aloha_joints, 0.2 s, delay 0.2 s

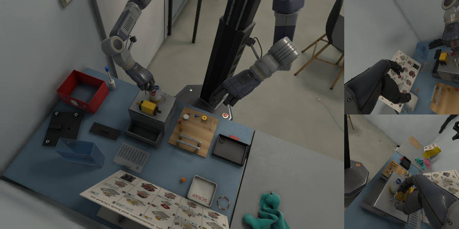R joints 21 50 -61 51 80 -82 -90, 509 -75 222, 0 0 -100, -30 95 0, 29, tips 15 25 125, 24 69 125, 6 69 125, -10 40 66, -21 39 60. L joints 74 24 -52 119 46 -83 -21, 458 270 414, 25 -9 -97, -91 33 -26, 64, tips 15 -7 125, 24 -86 126, 7 -86 126, -10 -41 66, -21 -39 59. Torso joints 810. Base. Camera 898 404 1068, -38 -30 -88, -67 74 4
[1.293, 0.413, -0.901, 2.085, 0.811, -1.456, -0.358, 0.67, 0.015, -0.007, 0.125, 0.024, -0.086, 0.126, 0.007, -0.086, 0.126, -0.010, -0.041, 0.066, -0.021, -0.039, 0.059, 0.361, 0.873, -1.064, 0.890, 1.391, -1.427, -1.574, 0.31, 0.015, 0.025, 0.125, 0.024, 0.069, 0.125, 0.006, 0.069, 0.125, -0.010, 0.040, 0.066, -0.021, 0.039, 0.060, 0.810, 0.000, 0.000, 0.000]

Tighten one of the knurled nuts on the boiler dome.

[1.294, 0.411, -0.901, 2.089, 0.811, -1.459, -0.357, 0.67, 0.015, -0.007, 0.125, 0.024, -0.086, 0.126, 0.007, -0.087, 0.126, -0.010, -0.040, 0.065, -0.021, -0.039, 0.059, 0.099, 1.047, -1.069, 0.498, 1.457, -1.669, -2.135, 0.30, 0.015, 0.025, 0.125, 0.024, 0.069, 0.125, 0.006, 0.069, 0.125, -0.010, 0.040, 0.066, -0.021, 0.039, 0.059, 0.810, 0.000, 0.000, 0.000]
